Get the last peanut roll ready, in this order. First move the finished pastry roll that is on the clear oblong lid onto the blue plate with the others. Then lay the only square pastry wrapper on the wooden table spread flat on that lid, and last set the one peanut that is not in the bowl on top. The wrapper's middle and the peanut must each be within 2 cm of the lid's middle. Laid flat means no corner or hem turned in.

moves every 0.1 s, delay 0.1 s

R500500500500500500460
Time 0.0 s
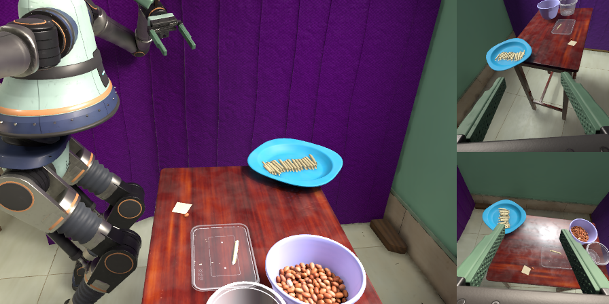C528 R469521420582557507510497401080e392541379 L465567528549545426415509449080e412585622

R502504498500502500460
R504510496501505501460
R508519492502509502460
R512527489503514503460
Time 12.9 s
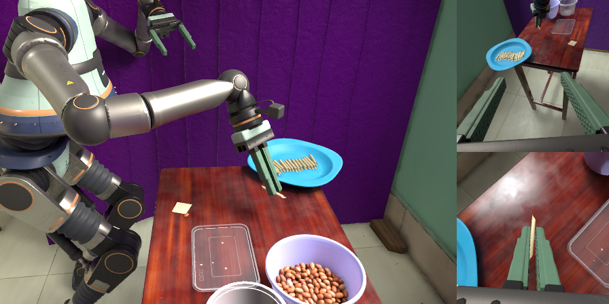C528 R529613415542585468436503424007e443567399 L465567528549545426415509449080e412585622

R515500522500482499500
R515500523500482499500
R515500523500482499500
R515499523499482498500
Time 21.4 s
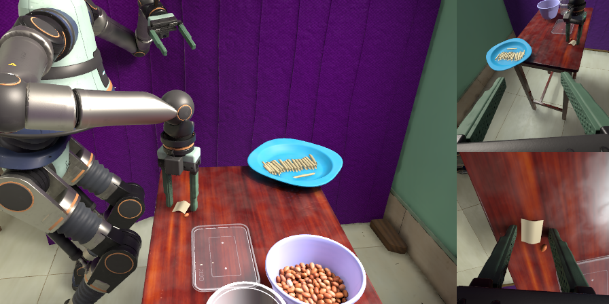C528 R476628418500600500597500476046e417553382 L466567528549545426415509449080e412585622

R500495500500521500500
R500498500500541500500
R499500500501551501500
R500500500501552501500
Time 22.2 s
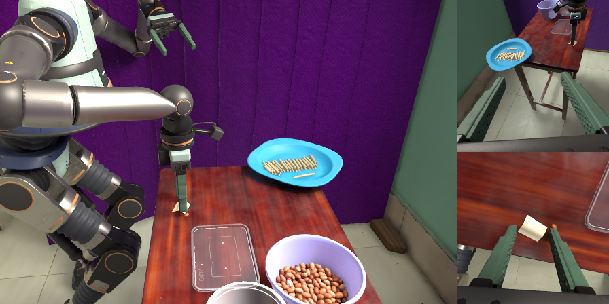C528 R476626418500600500504500400046e416553382 L465567528549545426415509449080e412585622

R500500500500531500500
hold
hold
hold
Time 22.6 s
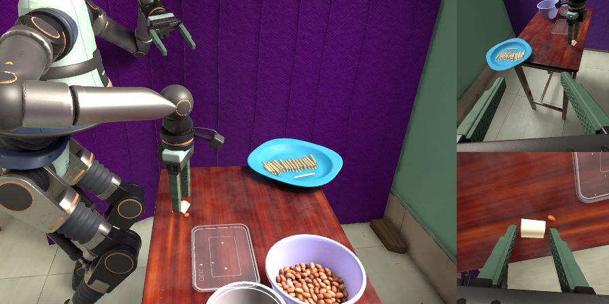C528 R476626418500600500477500403046e416553382 L465567528549545426415509449080e412585622

R500504500
R500507500
R500508500
R500507500
hold
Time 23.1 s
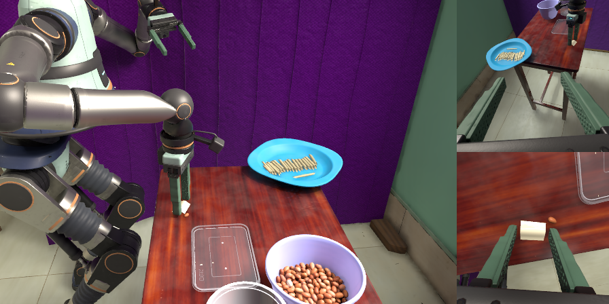C528 R476629418500600500477500403046e417553382 L465567528549545426415509449080e412585622

R500501500
R500500500500500500491
hold
hold
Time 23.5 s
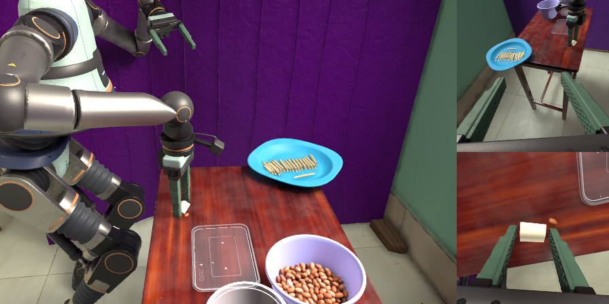C528 R476629418500600500477500403044e417553382 L465567528549545426415509449080e412585622

hold
hold
R500497500
R500493500
R500489500
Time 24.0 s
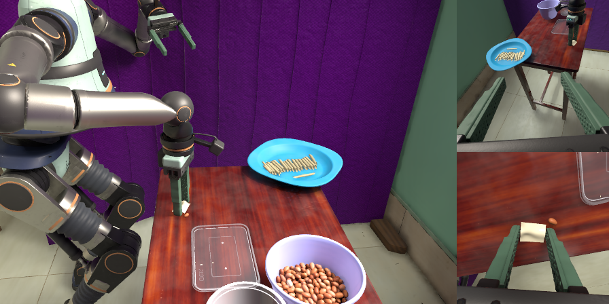C528 R476629418500600500477500403037e417553382 L465567528549545426415509449080e412585622

R500488500
R500490499
R500493499
hold
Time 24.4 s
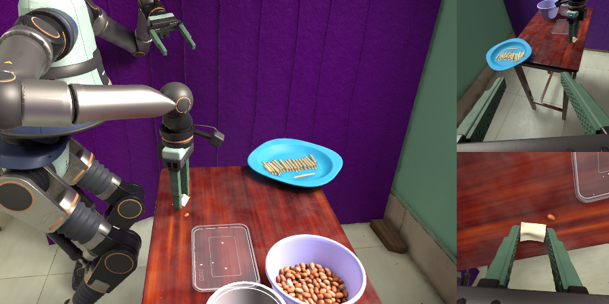C528 R476624418500600500477500403037e416552382 L465567528549545426415509449080e412585622

R500499500
hold
hold
R505500492
R512500481
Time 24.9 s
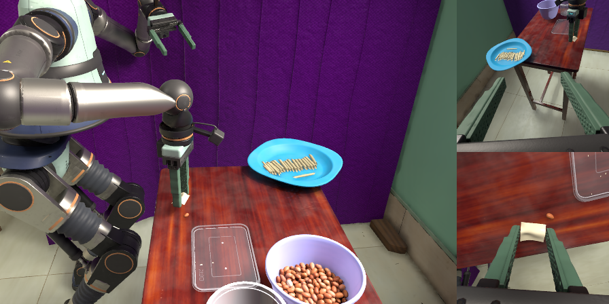C528 R476623418500600500477500403037e416552382 L465567528549545426415509449080e412585622

R519500471
R523500463
R526500459
R527500458
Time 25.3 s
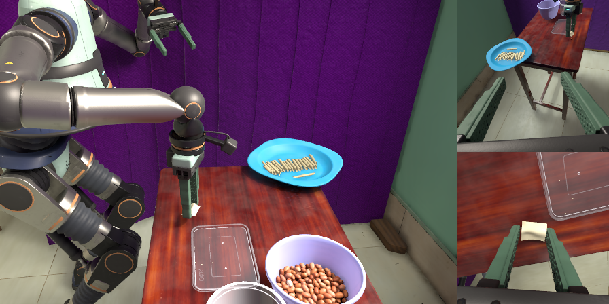C528 R484623406500600500477500403037e417553382 L465567528549545426415509449080e412585622

R527500457
R525500459e519508508
R521502466e518505508
R516504476499500499500
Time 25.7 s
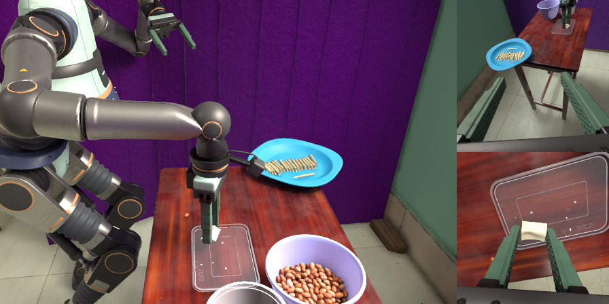C528 R496623386499600501477501403037e426558386 L465567528549545426415509449080e412585622

R509508486
R503511494
R501511499
R500508500500500500506
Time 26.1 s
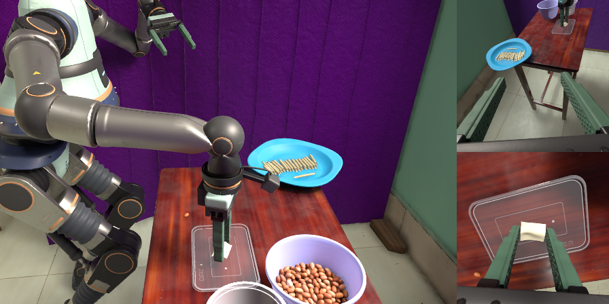C528 R499627381500600500477500403037e429559388 L465567528549545426415509449080e412585622

R500504500
hold
hold
R500499500
R500496500
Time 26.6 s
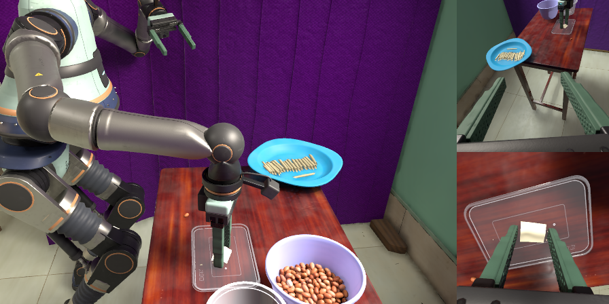C528 R500629381500600501477500403043e429560388 L465567528549545426415509449080e412585622

R500492500
R500491500
R500493500
hold
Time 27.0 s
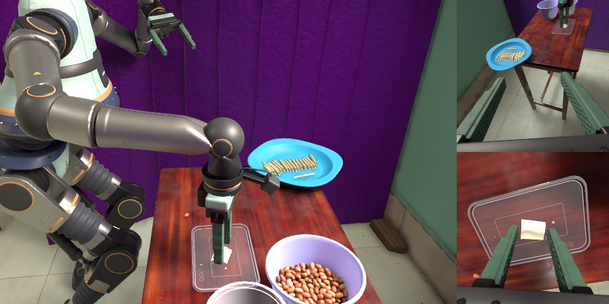C528 R500626381500600500477500403043e429559387 L465567528549545426415509449080e412585622

R500499500
hold
hold
R500501500500500500471
hold
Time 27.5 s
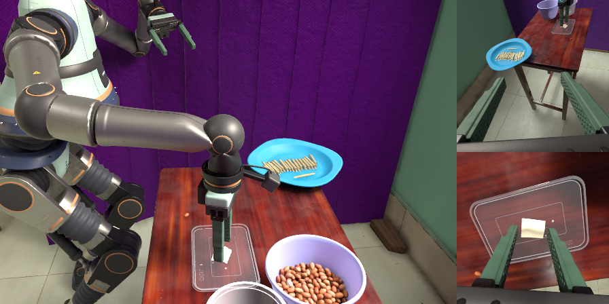C528 R500625381500600500477500403043e429559387 L465567528549545426415509449080e412585622

hold
R499501500
R499504500
R500507499
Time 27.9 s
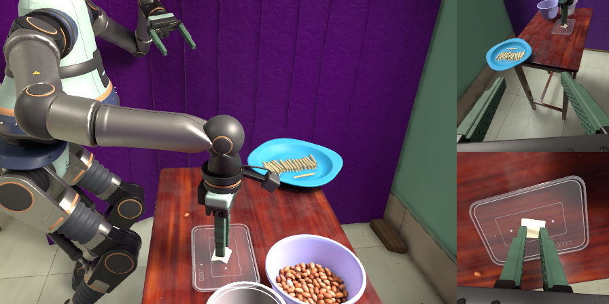C528 R499626381500600500477500403014e429559387 L465567528549545426415509449080e412585622

R500508500
R500507500
R500506500
R500505500
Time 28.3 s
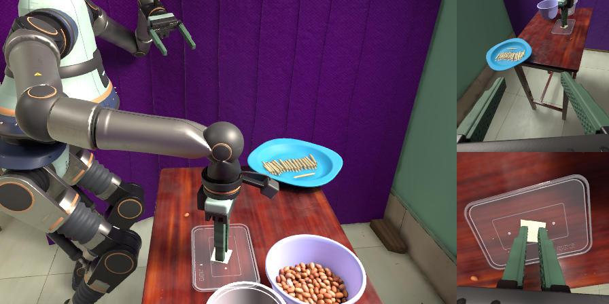C528 R499629381500600501477500403014e429560388 L465567528549545426415509449080e412585622

R500505500
R500504500500500500500
R500501500
R500497500
R500492500
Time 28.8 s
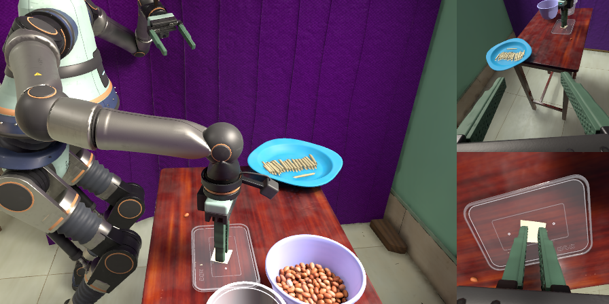C528 R499628381500600500477500403014e429560387 L465567528549545426415509449080e412585622

R500489500
R500493500
hold
hold
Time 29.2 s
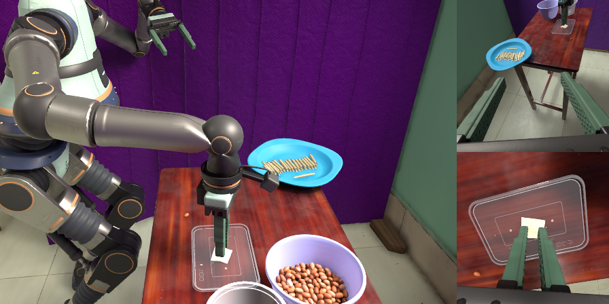C528 R499625381500600500477500403014e428559387 L465567528549545426415509449080e412585622

R496492505500500500506
R492485509500499499500
R491487511500495496500
R491493511501490492500
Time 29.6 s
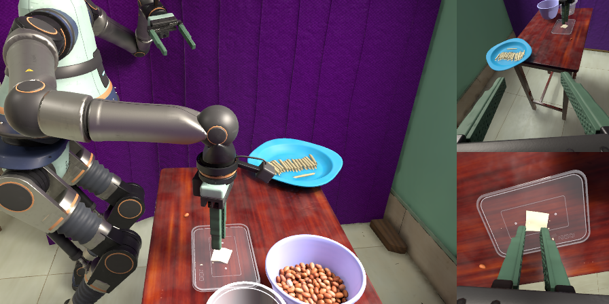C528 R497621384503600500480501402020e424556385 L465567528549545426415509449080e412585622

R491497513503487490500
R490498514503487489500
R490499515503487489500
R489500516503486489500
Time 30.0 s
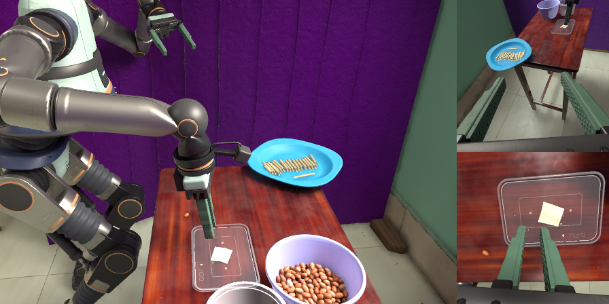C528 R493620390518598506500506400020e412548380 L465567528549545426415509449080e412585622

R489500516502486489500
R489499516502487490500
R490499515503487490500
R490500515503487489500
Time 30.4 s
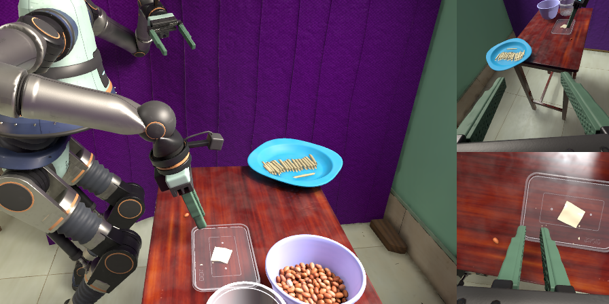C528 R488620396530595513519507402020e404542379 L465567528549545426415509449080e412585622

R489502515503486489500
R489503515503486489500
R490504515502487489500
R490504515502487489500
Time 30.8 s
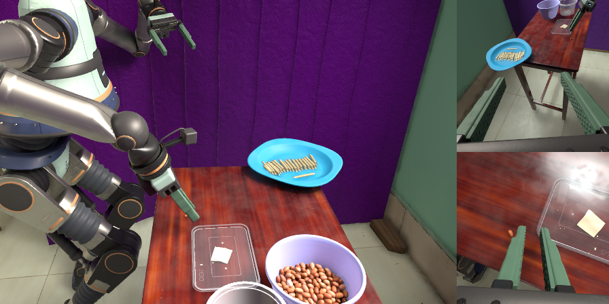C528 R483621404543587525542506410020e395535380 L465567528549545426415509449080e412585622

R491505514502487489500
R492506512502488490500
R493506510502490492500
R495504506501493495500
